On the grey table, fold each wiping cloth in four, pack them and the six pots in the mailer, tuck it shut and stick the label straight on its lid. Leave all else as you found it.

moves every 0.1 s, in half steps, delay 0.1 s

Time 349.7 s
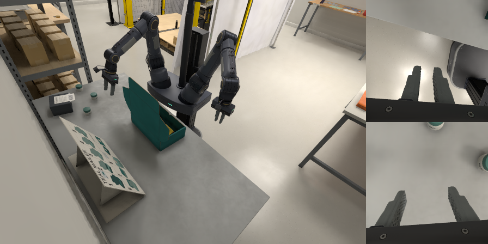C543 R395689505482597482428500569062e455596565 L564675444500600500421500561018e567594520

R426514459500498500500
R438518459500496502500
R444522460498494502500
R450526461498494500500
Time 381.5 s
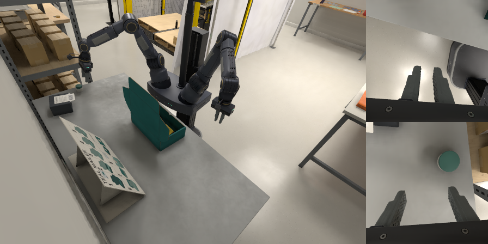C543 R346692542483598487440500580062e425603570 L564675444500600500421500561018e567594520

R447530515500508500500
R453532512500510500500
R472522508
R491508505500504502500
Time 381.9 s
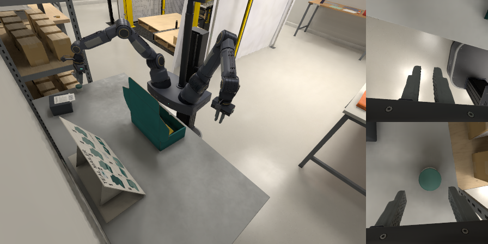C543 R335699545484598488443500582062e415611567 L564675444500600500421500561018e567594520

R500498502
hold
R500500500
R498514500e496508489
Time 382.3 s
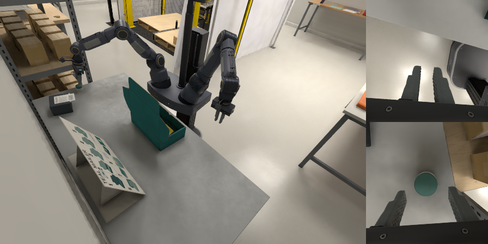C543 R333700546483598489444500583062e414612566 L564675444500600500421500561018e567594520

R496526497e490514486
R494534497e486518487
R494534497e486520489
R494534499e486520489
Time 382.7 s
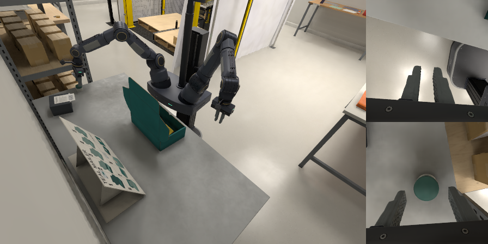C543 R332705545483598489444500583062e412614564 L564675444500600500421500561018e567594520

R494532497
R496520497
hold
hold
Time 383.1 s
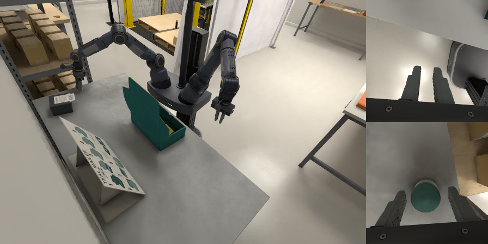C543 R331711544483598489444500583062e410618563 L564675444500600500421500561018e567594520

R502498502
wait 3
R502496500
hold
hold
